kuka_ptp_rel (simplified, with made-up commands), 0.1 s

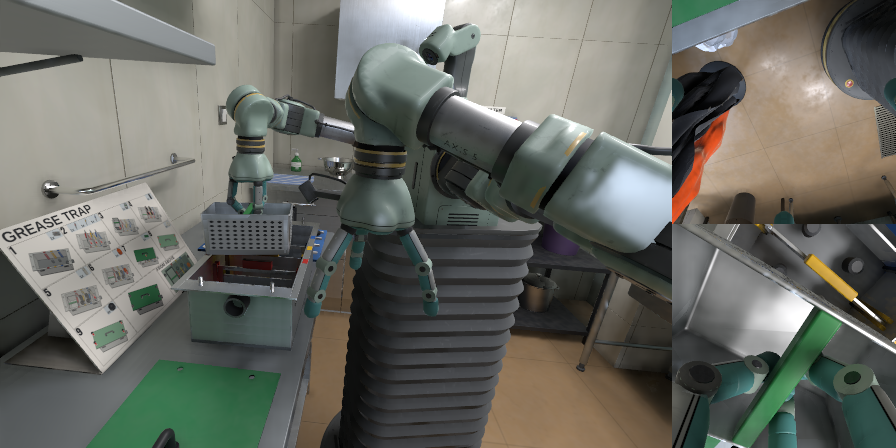R joints 101 8 -89 89 -117 114 47, 473 35 245, 0 -1 -100, -100 4 0, 0, tips 0 -10 145, 6 1 145, -4 1 146. L joints 120 87 -95 132 -124 138 -96, 284 410 276, 0 0 -100, 0 -100 0, 142, tips 0 82 147, 71 -41 147, -71 -41 147. Torso joints 432. Base. Camera 382 790 492, -13 -94 -32, -99 11 7

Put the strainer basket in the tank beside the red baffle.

R: PTP_REL {A1 -0.28, A2 -2.15, A3 0.00, A4 -2.36, A5 -0.02, A6 -0.23, A7 1.03}
R: GRIP(11.0)
L: PTP_REL {A1 0.01, A2 -0.06, A3 0.02, A4 0.04, A5 0.04, A6 -0.01, A7 0.10}
